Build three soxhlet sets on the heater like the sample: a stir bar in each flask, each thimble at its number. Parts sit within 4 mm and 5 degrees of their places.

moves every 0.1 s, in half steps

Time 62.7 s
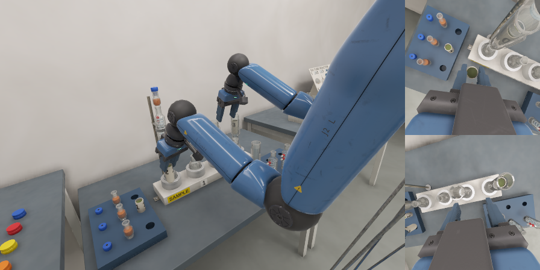C523 R522566450479592533584499554061e594550395 L465583396463586535568500573027e537564322

R529514492502464502500 L551442572
R528516494502464502500 L551442572
R529518492502464502500 L551442570
R529518492502464502500 L551442570
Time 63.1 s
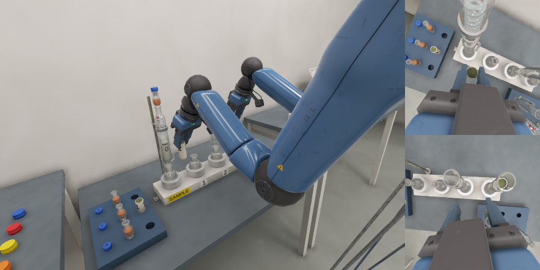C523 R528569448469591527565500576061e603556393 L477570412463586534568500573027e535561333

R527518492502462504500 L553444572
R527520492502462504500 L553446572
R528520494502464502500 L553448574
R530520494502464502500 L555452576
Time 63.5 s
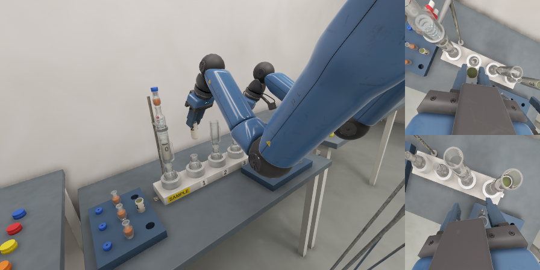C523 R534574447460590518541500591061e611560392 L489558428463586535568500573027e536554348

R531522492502462504500 L557456576
R529520492500464504500 L557462576
R529520490500464502500 L555472574
R531520490500464502500 L549482568
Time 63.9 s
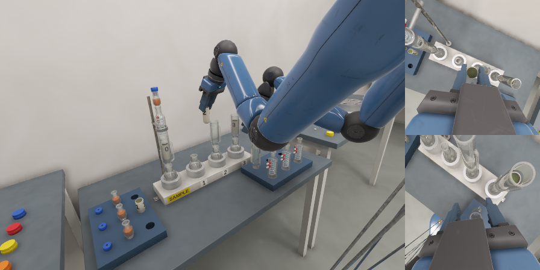C523 R541578445454589506514500599061e618562390 L501550445463587534568500573027e539545361

R531522490500462504500 L537492551
R529522492500462504500 L526500534
R529522492500466504500 L515504519
R527522492500470502500 L505508508
